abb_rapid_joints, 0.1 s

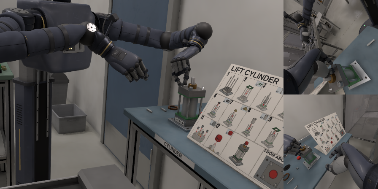R joints 77 55 -74 132 48 -59 110, 495 -64 205, 12 70 -71, 99 -17 0, 11, tips 15 28 124, 15 65 125, 6 43 74, -10 40 66, -21 39 59. L joints 77 43 -65 87 113 -81 -85, 553 141 168, 28 -17 -94, 51 86 0, 3, tips 14 -34 125, 16 -59 125, 7 -45 62, -10 -43 56, -22 -42 51. Torso joints 676. Base. Camera 1055 -956 427, -51 82 -26, 84 54 9
T_ROB_R: MoveAbsJ [76.6,55.0,-73.7,131.8,47.6,-58.7,109.5], vmax, fine, tool0;
T_ROB_R: g_MoveTo 11.3;
T_ROB_R: Set_thumb [14.7,27.9,124.4];
T_ROB_R: Set_index [15.0,65.4,125.0];
T_ROB_R: Set_middle [6.3,43.1,73.8];
T_ROB_R: Set_ring [-9.6,40.1,65.7];
T_ROB_R: Set_little [-21.0,39.2,59.5];
T_ROB_L: MoveAbsJ [77.2,42.8,-65.1,86.6,113.2,-81.2,-84.7], vmax, fine, tool0;
T_ROB_L: g_MoveTo 2.6;
T_ROB_L: Set_thumb [14.3,-34.3,124.5];
T_ROB_L: Set_index [15.8,-58.6,125.3];
T_ROB_L: Set_middle [6.8,-45.2,62.3];
T_ROB_L: Set_ring [-10.3,-42.6,55.6];
T_ROB_L: Set_little [-22.1,-42.0,50.5];
Set_torso [676.3];
Set_base [0.0,0.0,0.0];

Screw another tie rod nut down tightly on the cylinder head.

T_ROB_R: MoveAbsJ [76.6,55.1,-73.6,131.7,47.7,-58.6,109.4], vmax, fine, tool0;
T_ROB_R: g_MoveTo 11.5;
T_ROB_R: Set_thumb [14.8,27.8,124.4];
T_ROB_R: Set_index [14.9,65.0,125.0];
T_ROB_R: Set_middle [6.6,43.4,73.5];
T_ROB_R: Set_little [-21.6,39.3,59.5];
T_ROB_L: MoveAbsJ [78.0,48.5,-67.4,99.1,101.4,-67.2,-56.9], vmax, fine, tool0;
T_ROB_L: g_MoveTo 5.3;
T_ROB_L: Set_thumb [14.3,-31.8,124.5];
T_ROB_L: Set_index [15.8,-61.1,125.3];
T_ROB_L: Set_middle [6.7,-44.7,62.6];
T_ROB_L: Set_ring [-10.5,-42.5,55.9];
T_ROB_L: Set_little [-21.3,-41.2,51.1];
